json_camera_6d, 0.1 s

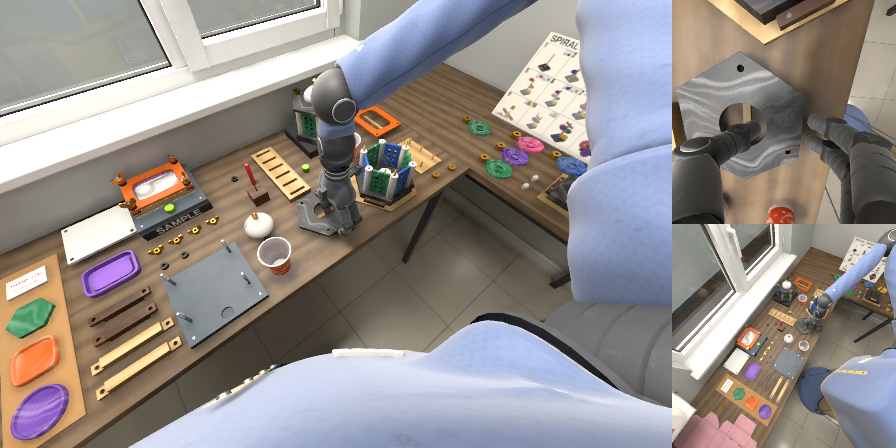R 1 -17 745, 0 57 82, 64 63 -44, 60, tips 0 -42 177, 15 40 178, -15 41 178. Base. Camera 648, 0 -56 -83
{"arm": {"position": [0.001, -0.017, 0.745], "rotation": [0.768, -0.528, 0.362, 0.640, 0.633, -0.436], "gripper": 0.060, "thumb": [0.000, -0.042, 0.177], "index": [0.015, 0.040, 0.178], "middle": [-0.015, 0.041, 0.178]}, "base": [0.000, 0.000, 0.000]}

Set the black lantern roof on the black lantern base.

{"arm": {"position": [0.002, -0.010, 0.753], "rotation": [0.768, -0.527, 0.362, 0.640, 0.633, -0.435], "gripper": 0.061, "thumb": [0.000, -0.043, 0.177], "index": [0.015, 0.040, 0.178], "middle": [-0.015, 0.040, 0.178]}, "base": [0.000, 0.000, 0.000]}
